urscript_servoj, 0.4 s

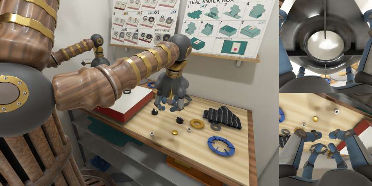R joints 3 -45 51 132 46 -84 -77, 181 -534 1012, 31 1 -95, 75 61 26, 35, tips 0 -28 179, 27 0 178, 0 27 179, -27 0 178. L joints -12 16 -30 92 8 -105 -68, 535 -88 958, 0 0 -100, 36 93 0, 195, tips 0 126 167, 127 0 167, 0 -127 167, -127 0 168. Torso joints 615. Base. Camera -374 -473 1362, 88 11 -47, 12 -99 -1
servoj([0.0470, -0.7804, 0.8919, 2.2974, 0.7951, -1.4696, -1.3357]) # right
rq_move(210) # right
set_thumb([0.000, -0.028, 0.179]) # right
set_index([0.027, 0.000, 0.178]) # right
set_middle([0.000, 0.027, 0.179]) # right
set_ring([-0.027, 0.000, 0.178]) # right
servoj([-0.2083, 0.2751, -0.5201, 1.6012, 0.1385, -1.8337, -1.1953]) # left
rq_move(0) # left
set_thumb([0.000, 0.126, 0.167]) # left
set_index([0.127, 0.000, 0.167]) # left
set_middle([0.000, -0.127, 0.167]) # left
set_ring([-0.127, 0.000, 0.168]) # left
set_torso([0.615])
set_base([0.000, 0.000, 0.0000])

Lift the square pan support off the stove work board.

servoj([0.0483, -0.7815, 0.8912, 2.2978, 0.7957, -1.4685, -1.3365]) # right
rq_move(209) # right
set_index([0.028, 0.000, 0.179]) # right
set_ring([-0.028, 0.000, 0.178]) # right
servoj([-0.1568, 0.1255, -0.4975, 1.8069, 0.0761, -1.8730, -1.1500]) # left
set_thumb([0.000, 0.086, 0.178]) # left
set_index([0.061, -0.001, 0.180]) # left
set_middle([0.000, -0.062, 0.180]) # left
set_ring([-0.064, -0.001, 0.181]) # left
set_base([0.000, 0.000, 0.0004])
